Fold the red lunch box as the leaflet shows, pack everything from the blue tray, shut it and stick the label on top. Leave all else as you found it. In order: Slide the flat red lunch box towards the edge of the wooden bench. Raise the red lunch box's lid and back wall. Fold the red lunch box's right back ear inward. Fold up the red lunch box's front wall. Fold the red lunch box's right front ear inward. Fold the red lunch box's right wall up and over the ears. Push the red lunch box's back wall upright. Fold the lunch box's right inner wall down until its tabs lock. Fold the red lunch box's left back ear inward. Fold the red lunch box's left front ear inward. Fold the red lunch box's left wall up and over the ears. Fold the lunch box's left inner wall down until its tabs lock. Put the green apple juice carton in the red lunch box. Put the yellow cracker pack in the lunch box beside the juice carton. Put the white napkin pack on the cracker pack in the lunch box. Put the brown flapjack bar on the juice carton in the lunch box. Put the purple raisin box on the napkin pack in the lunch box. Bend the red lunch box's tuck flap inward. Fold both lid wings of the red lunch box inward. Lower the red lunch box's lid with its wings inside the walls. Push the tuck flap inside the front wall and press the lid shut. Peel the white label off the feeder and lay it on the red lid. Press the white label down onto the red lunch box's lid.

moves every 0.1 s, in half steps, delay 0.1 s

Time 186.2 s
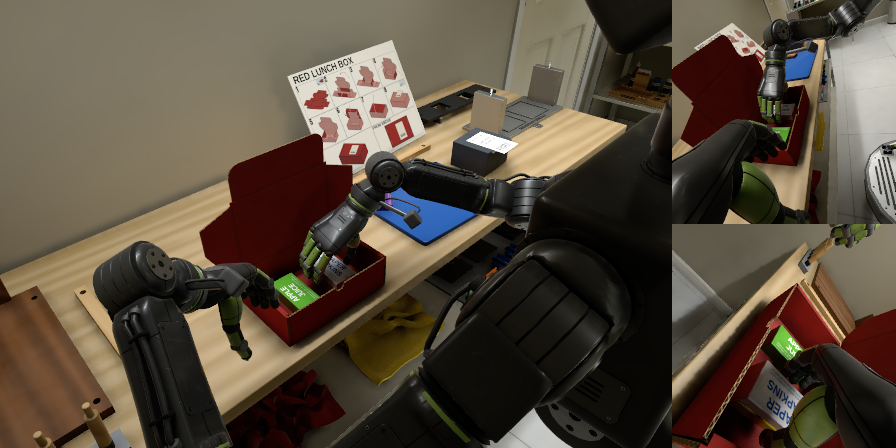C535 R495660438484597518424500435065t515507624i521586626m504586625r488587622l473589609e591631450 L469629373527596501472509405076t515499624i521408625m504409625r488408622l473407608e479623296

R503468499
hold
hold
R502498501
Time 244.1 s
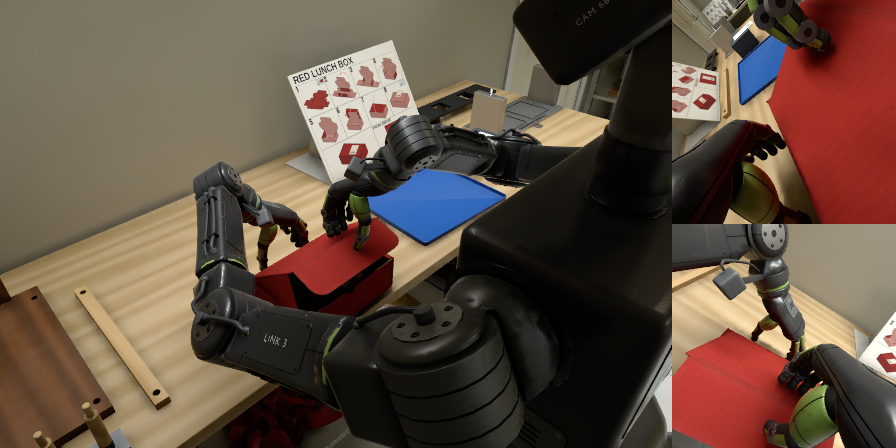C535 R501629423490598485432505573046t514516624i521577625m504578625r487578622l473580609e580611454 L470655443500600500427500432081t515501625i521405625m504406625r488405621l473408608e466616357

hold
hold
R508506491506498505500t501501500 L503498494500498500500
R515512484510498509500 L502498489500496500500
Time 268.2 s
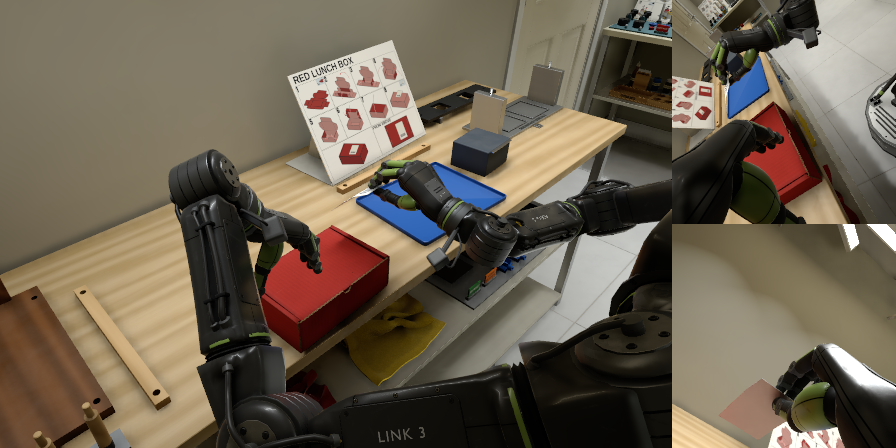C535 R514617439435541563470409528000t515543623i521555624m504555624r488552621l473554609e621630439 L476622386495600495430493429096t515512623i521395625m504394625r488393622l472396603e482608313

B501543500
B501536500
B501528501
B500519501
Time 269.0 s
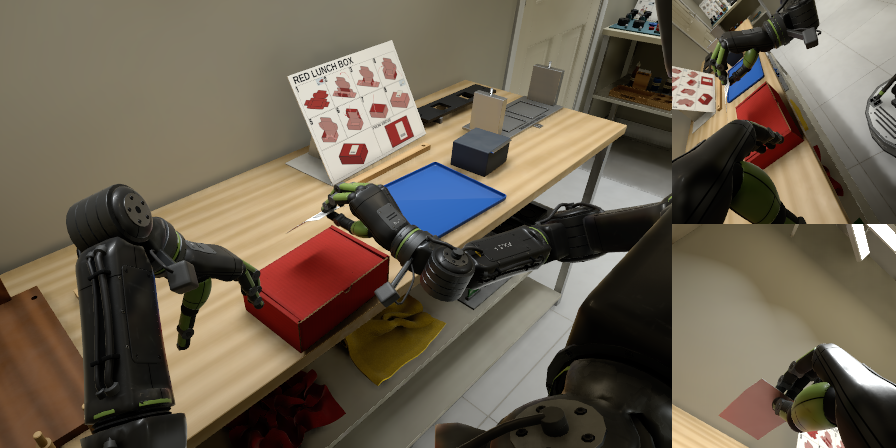C535 R496617423434541563471409528000t515543623i521555624m504555624r488552621l473554609e603630423 L458622370495600495430493429096t515512623i521395625m504394625r488393622l472396603e464608297

R499498498
hold
hold
hold
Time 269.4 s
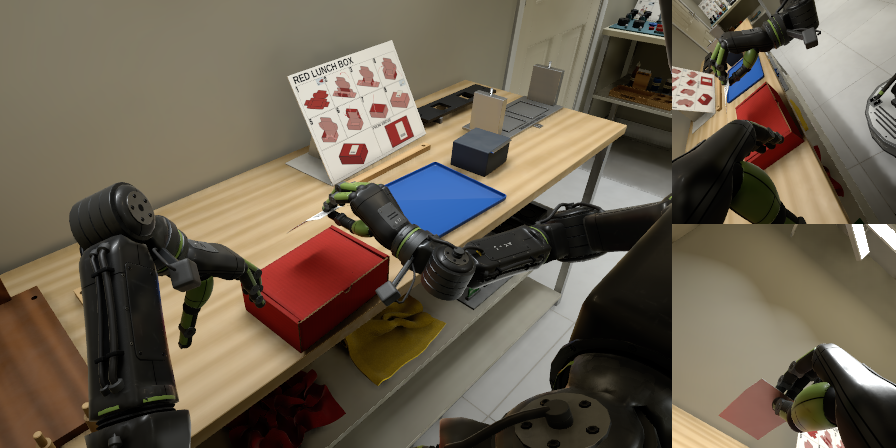C535 R496617423434541563471409529000t515543623i521555624m504555624r488552621l473554609e603630423 L458622370495600495430493429096t515512623i521395625m504394625r488393622l472396603e464608297

hold
hold
E509504
E532517
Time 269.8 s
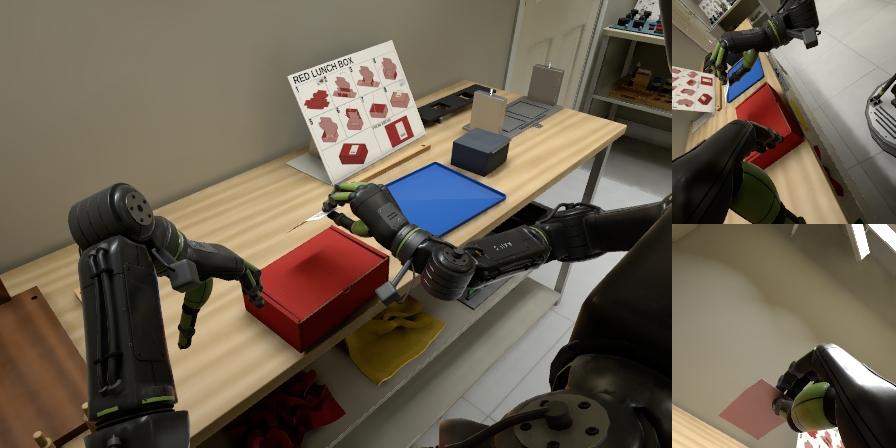C535 R496617423434541563471409529000t515543623i521555624m504555624r488552621l473554609e603630423 L458622370495600495430493429096t515512623i521395625m504394625r488393622l472396603e464608297

E562533
E585546
E590549
E572539
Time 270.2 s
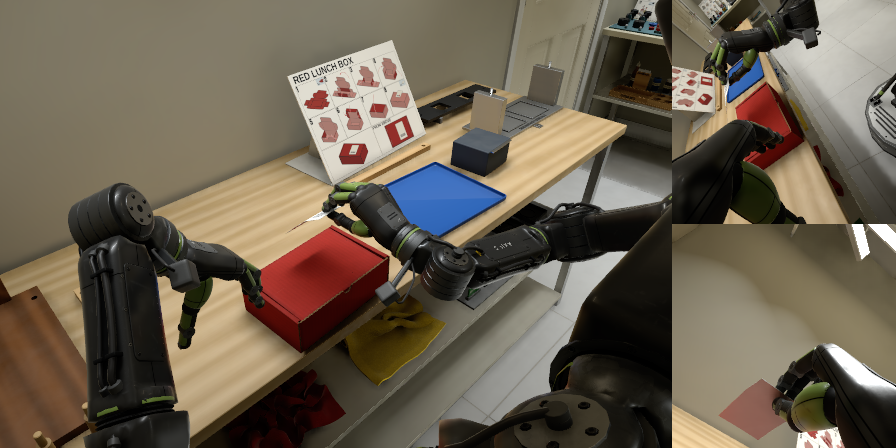C535 R496617423434541563471409528000t515543623i521555624m504555624r488552621l473554609e603630423 L458622370495600495430493429096t515512623i521395625m504394625r488393622l472396603e464608297

hold
hold
hold
hold
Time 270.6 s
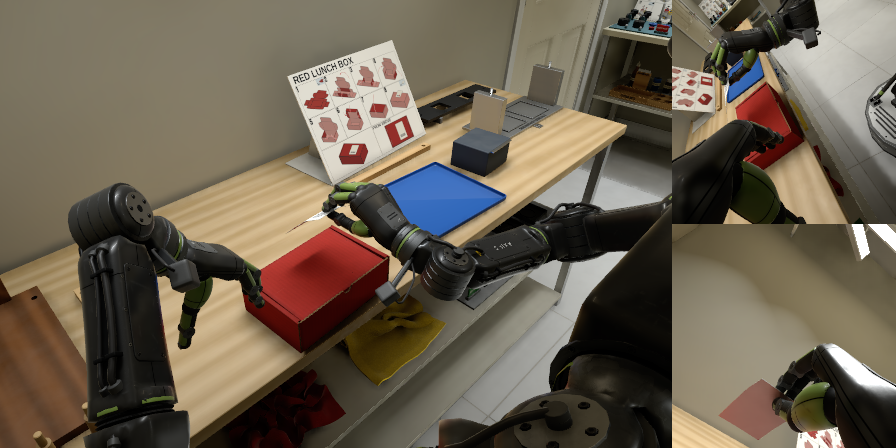C535 R496617423434541563471409528000t515543623i521555624m504555624r488552621l473554609e603630423 L458622370495600495430493429096t515512623i521395625m504394625r488393622l472396603e464608297

hold
hold
Rt501505498i499495498
hold
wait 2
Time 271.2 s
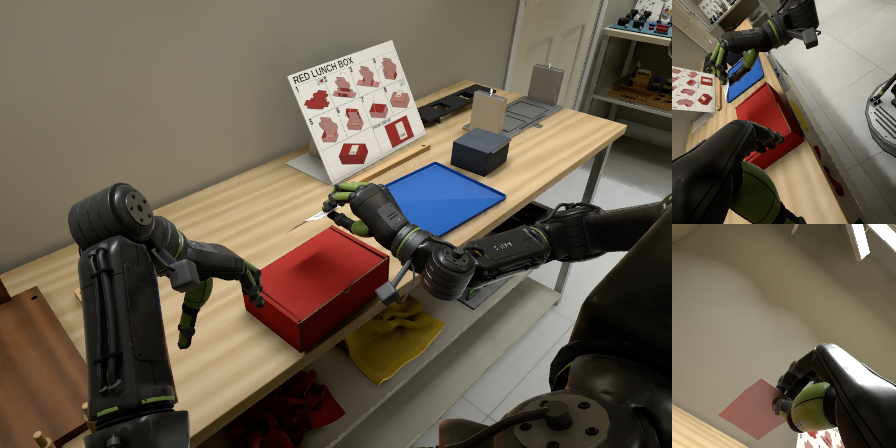C535 R496617423434541563471409528000t515543623i520555624m504555624r488552621l473554609e603630423 L458622370495600495430493429096t515512623i521395625m504394625r488393622l472396603e464608297

hold
hold
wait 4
R496524507 L505504515
R490552518 L508510534
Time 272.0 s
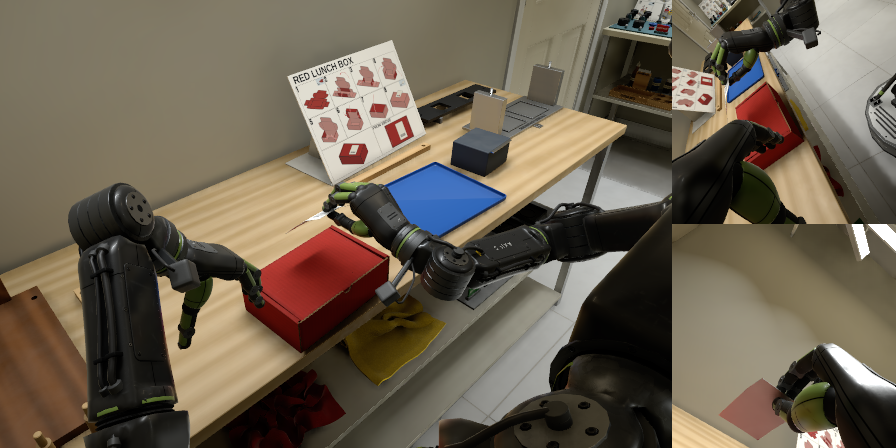C535 R496619424434541563471409528000t515543623i520555624m504555624r488552621l473554609e603631423 L458622371495600495430493429096t515512623i521395625m504394625r488393622l472396603e464608298

R488564522 L509512543
R493556520e501508493 L509512543
R496540510e498504496 L509512541
R500524503 L508512539
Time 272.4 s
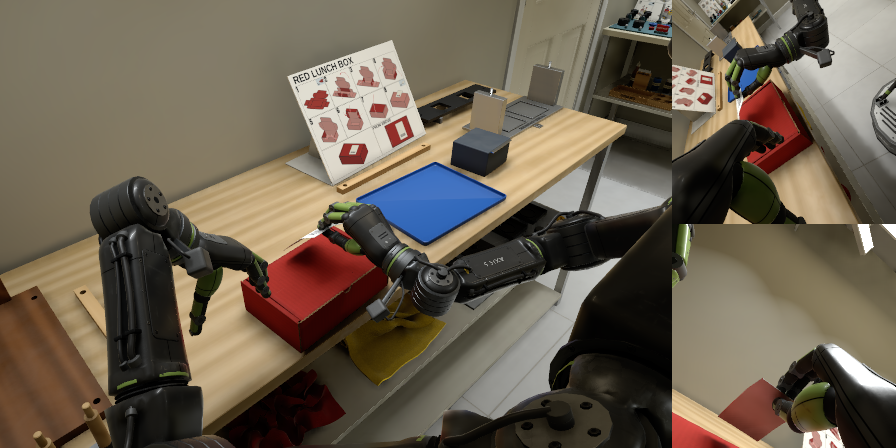C535 R493630428434541563471409528000t515543623i520555624m504555624r488552621l473554609e604633421 L460625379495600495430493429096t515512623i521395625m504394625r488393622l472396603e465608304

R501518499 L508512539
R504516498 L509514538
R507516495 L509512541
R511518491 L509512541
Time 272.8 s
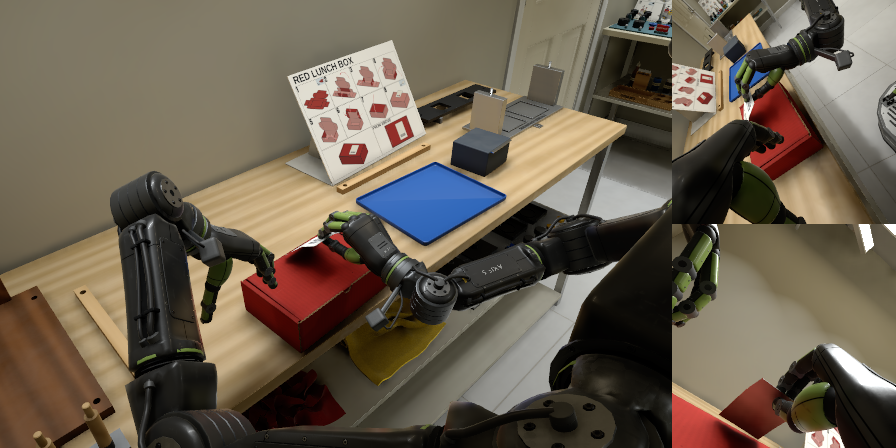C535 R493635427434541563471409528000t515543623i520555624m504555624r488552621l473554609e604634420 L461629389495600495430493428096t515512623i521395625m504394625r488393622l472396603e467608313

R512518489 L508512539
R514518491 L508512539
R512518492 L508512539
R511520491499502499500 L508512539
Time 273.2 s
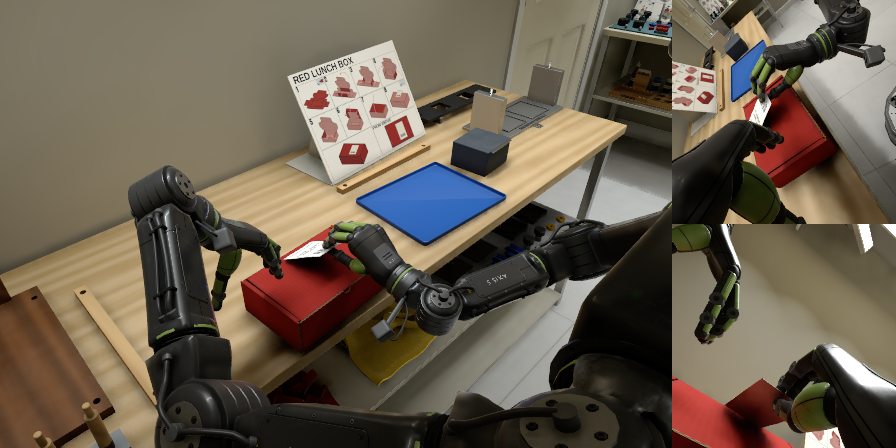C535 R496639426434541563471409528000t515543623i520555624m504555624r488552621l473554609e606636418 L462632397495600495430493428096t515512623i521395625m504394625r488393622l472396603e469607319

R509520492494502495500 L508512539
R507520493490500491500 L508512539
R505520494489500488500e502496504 L508512539
R505518494489500488500 L508512536
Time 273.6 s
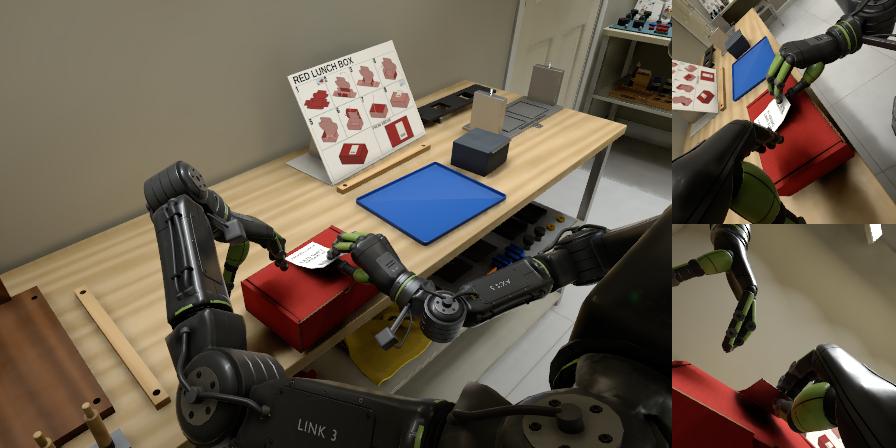C535 R497645424437547561466412533000t515543623i520555624m504555624r488552621l473554609e607637417 L463635406495600495431493428096t515512623i521395625m504394625r488393622l472396603e472605327

L507506522
R504502498
L500498497500500500500
L501498496
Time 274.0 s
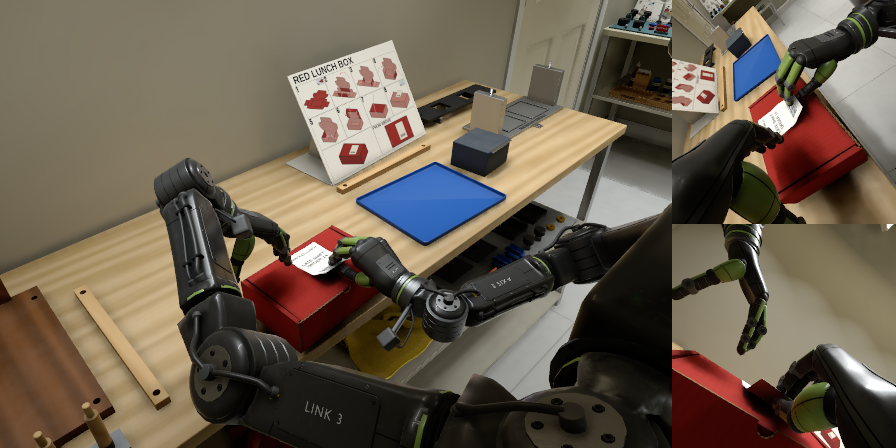C535 R498647424439552560463415537000t515543623i520555624m504555624r488552621l473554609e607637417 L464636410495600495431493428096t515512623i521395625m504394625r488393622l472396603e475604331

hold
hold
R500498497
hold
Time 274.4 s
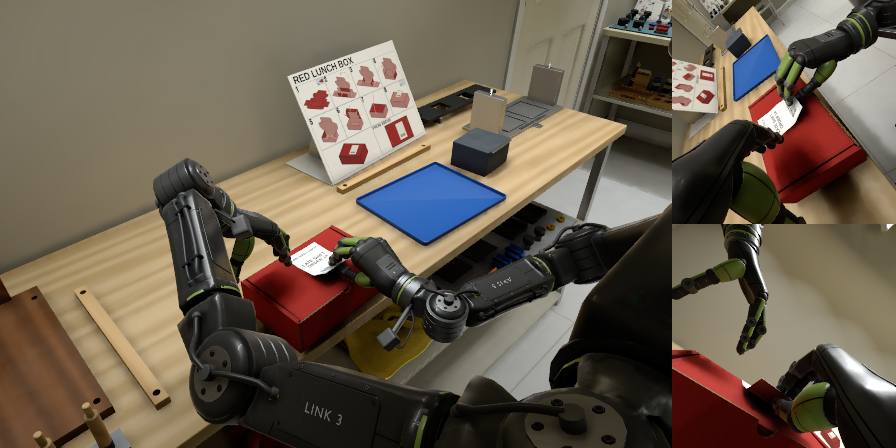C535 R498647424439552560463415537000t515543623i520555624m504555624r488552621l473554609e607637417 L464636410495600495430493428096t515512623i521395625m504394625r488393622l472396603e475604331

hold
hold
L533508529
L564518557
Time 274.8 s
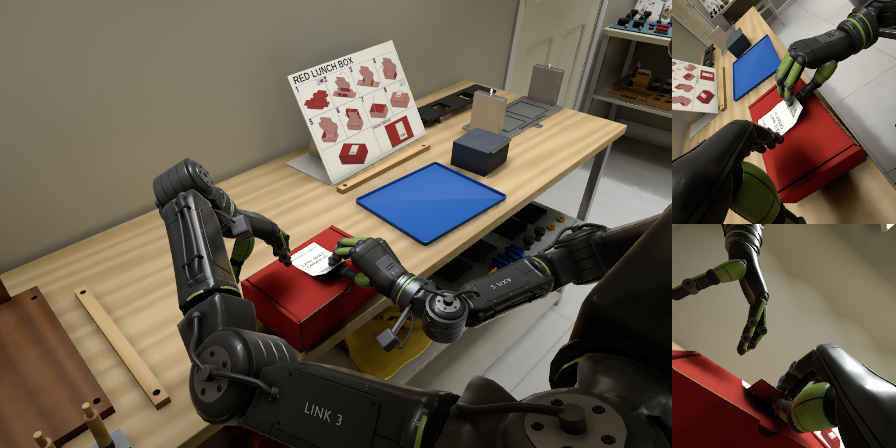C535 R498647423439552560463415536000t515543623i520555624m504555624r488552621l473554609e607637417 L464637411495600495431493428096t515512623i521395625m504394625r488393622l472396603e475604331

L571524561
L555528547
R501496499 L531528525
L510524507
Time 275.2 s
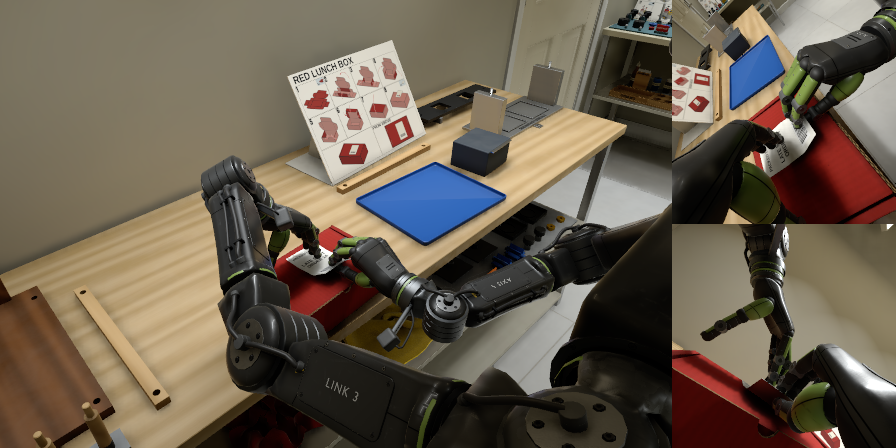C535 R498647423439552560463415537000t515543623i520555624m504555624r488552621l473554609e607637417 L477643423495600494430493429096t515512623i521395625m504394625r488393622l472396603e482605340

L500520497
L500516497
hold
L501512496
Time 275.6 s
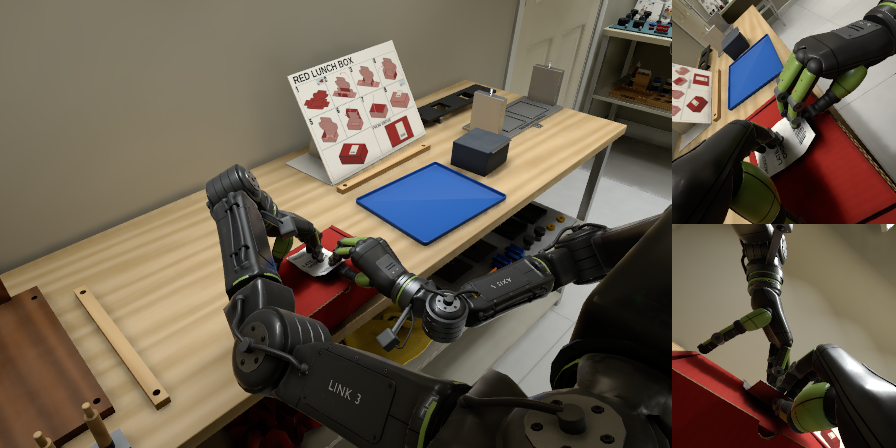C535 R498647423439552560463415536000t515542623i520554624m504555624r488552621l473554609e607637417 L477646423496600496430494428096t515512623i521395625m504394625r488393622l472396603e483607341

hold
hold
Li500498499
Rt500503499i500498499m500499500 Lm499499501
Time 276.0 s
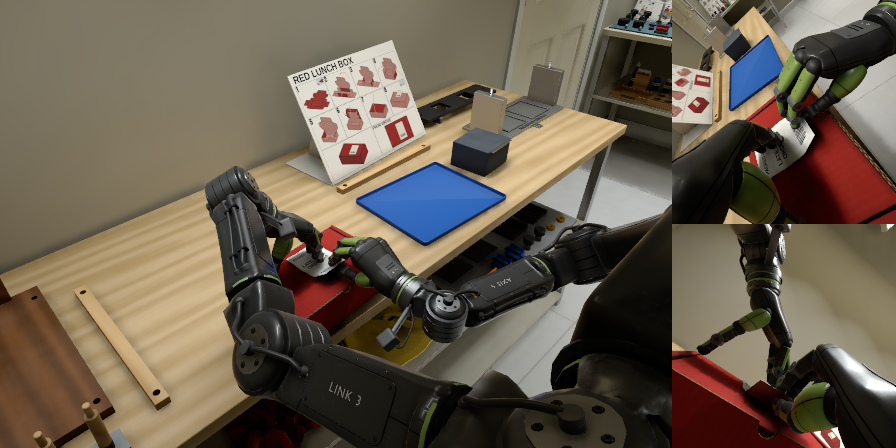C535 R498647423439552560463415536000t515542623i520554624m504555624r488552621l473554609e607637417 L477646423496600497430495428096t515512623i521396625m504394625r488393622l472396603e483607340

R500494500t501500500i500500501m500499500
R499492501t500498500i500502500m500502500r500502500l500502500 Li501496499
R499490501t500496500i500504500m500505500r500505500l500505500 Lm499498501
R499492501t500490500i500509500m500509500r500512500l500510500 Li500497499
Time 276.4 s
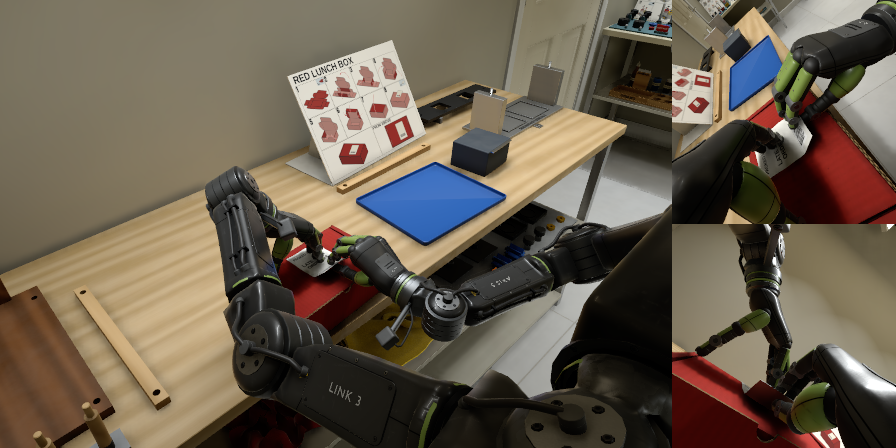C535 R497646424439552560463415536000t515540624i520555624m504556624r488553621l473555609e607637417 L478646423496600497430495428096t515512623i521395624m504394625r488393622l472396603e483607340

R499490501t500489500m500508501r500512500l500508500 Li499500500
R500492500t500489500i500506501l500507500
R503492497t500492500l500505500
R507494493i501501501m500501500 Li500501500
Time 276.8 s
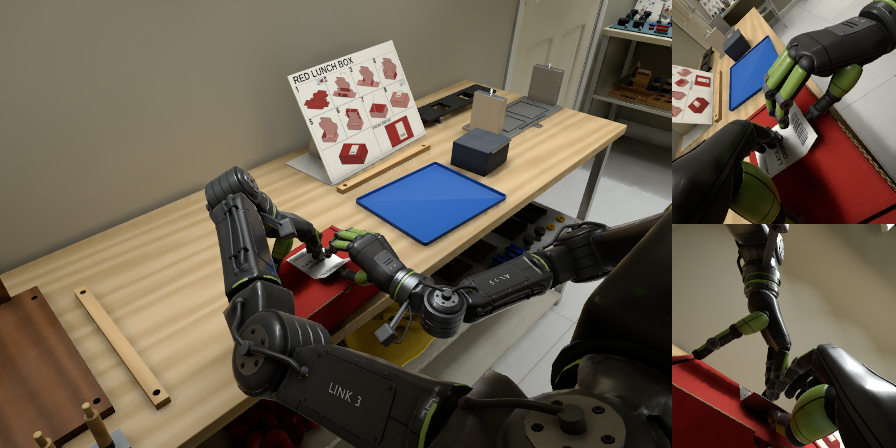C535 R497645424439552560463415536023t515526624i520564625m504564625r488565621l473565609e606636418 L477646423496600497430495428096t515512623i521393624m504394625r488393622l472396603e483607340

R513494488
R520494480t501501500i500501500 Lm498498501
R523494477t501503500
R524494473t501505499
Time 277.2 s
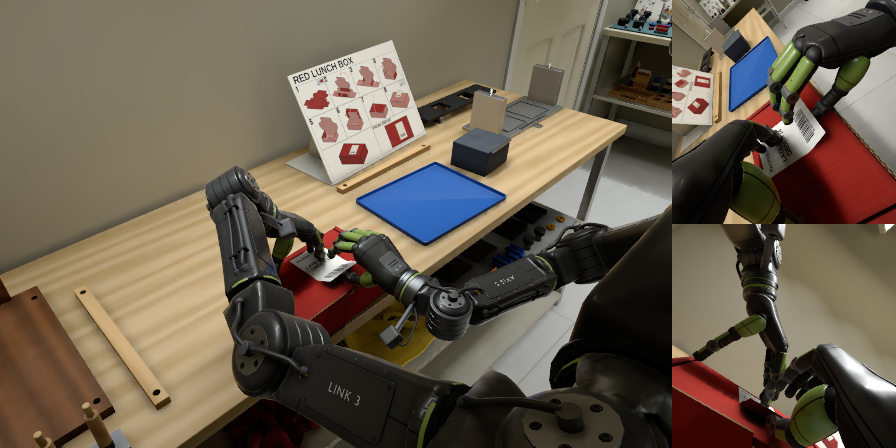C535 R499644422439552560463415536028t515522625i521565625m504565625r488566621l473567609e608637417 L478646424496600497430496429096t515513623i521394624m505390625r488393622l472396603e483607340

R529492467t501506499 Lm497503501
R542484465t500506499e524500503 Lm496505501
R561472468t500506499 Lm496506502
R555470477t500507499 Lm495507502
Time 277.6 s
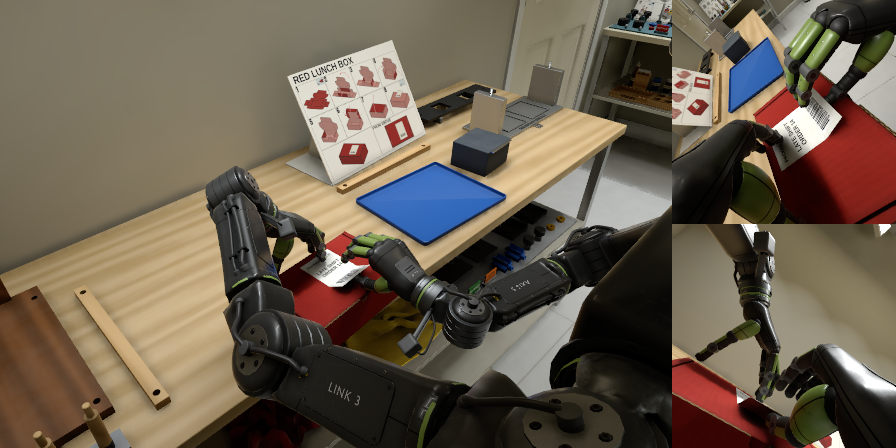C535 R508641416439552560463414536024t516526624i521566625m504565625r488566621l473567609e614638417 L478646424497600497430496429096t515513623i521394624m504390624r488393622l472396603e483607340

R531484490499500499500t499505499 L498510496
Lm498507502
Lm499507502
Lm499507502
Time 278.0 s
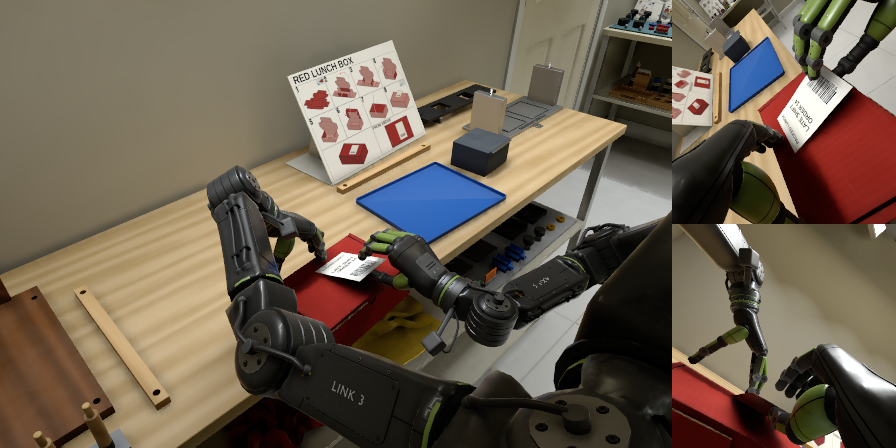C535 R512639415439553559463415537020t515531624i521566625m504565625r488566621l473567609e617637418 L478646424497600497430496429096t515513623i521394624m503391625r488393622l472396603e484607341

Rt500499500 Lm499508502
hold
L495506493m499509502
Rt500499501 L497496492m499509502
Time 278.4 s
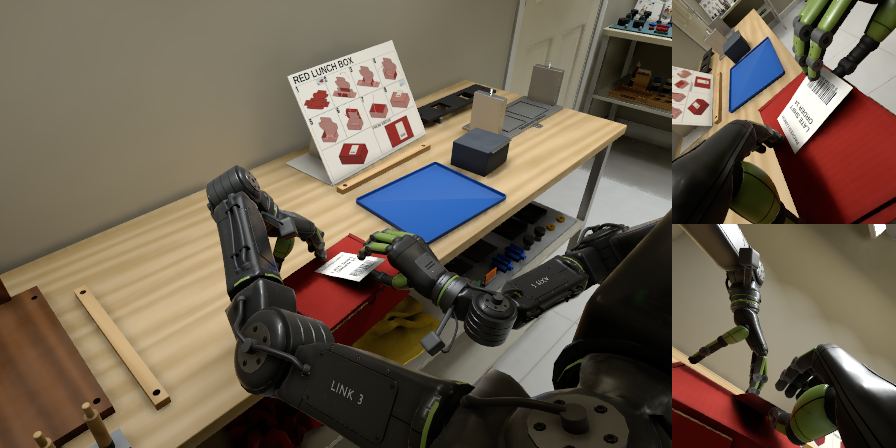C535 R512639415439553559463415537020t515530624i521566625m504565625r488566621l473567609e617637418 L478646424497600497430496429096t515513623i521394624m504391625r488393622l472396603e484607341

Rt500498501 L505488486m499510502
L521484473
L535484461m501498499
L543486455m501494498
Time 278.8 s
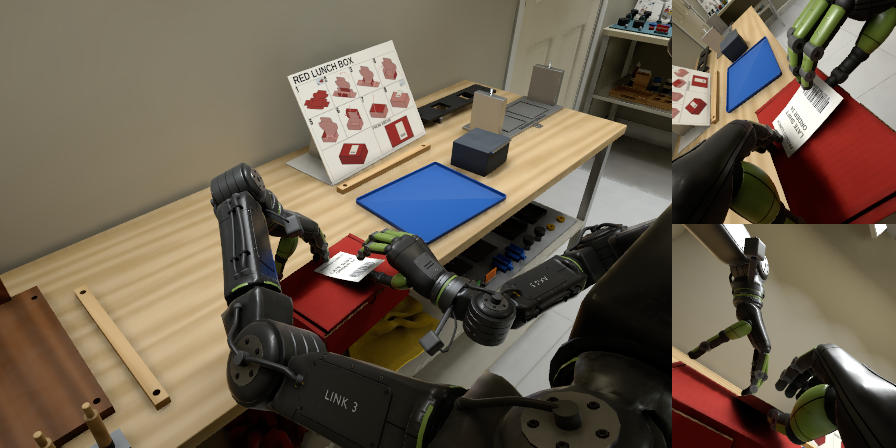C535 R512639415439553559463415537022t515529625i521566625m504565625r488566621l473567609e617638418 L481644420495600495430493429096t515513623i521394624m503401627r488393622l472396603e482609338

L538494461e487524464
L525504475m501496499
L512512487
L504514496
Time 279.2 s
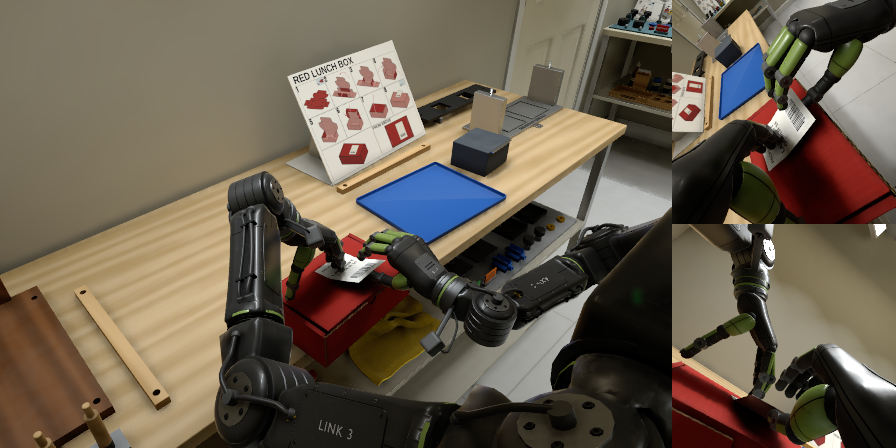C535 R512639415439553559463415537022t515528625i521566625m504565625r488566621l473567609e617638418 L488644413495600495430493429096t515512623i521394624m504394625r488393622l472396603e479615330

L501514499
L503514497
L503512497
L500508497i501500500m499500501
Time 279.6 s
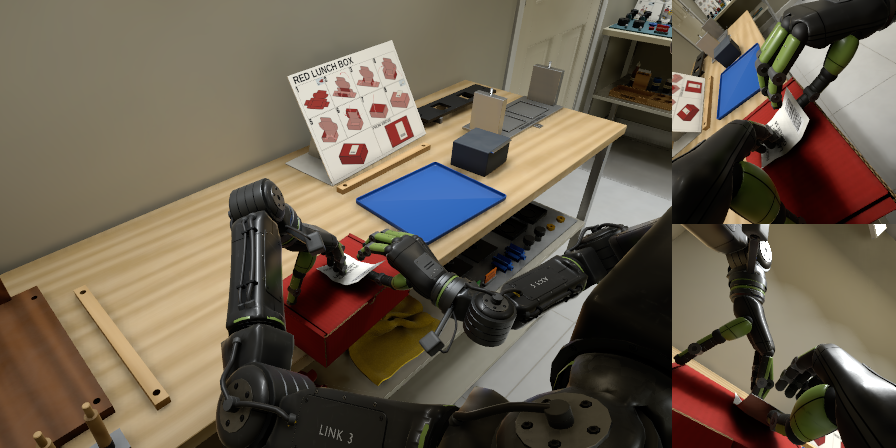C535 R512639415439553559463415537024t515527625i521566625m504565625r488566621l473567609e617638418 L488646413496600496430494428096t515513623i520394624m504393624r488393622l472396603e480616329

L500498497
L500484497i501501500
Rt500502499 L500478500
hold
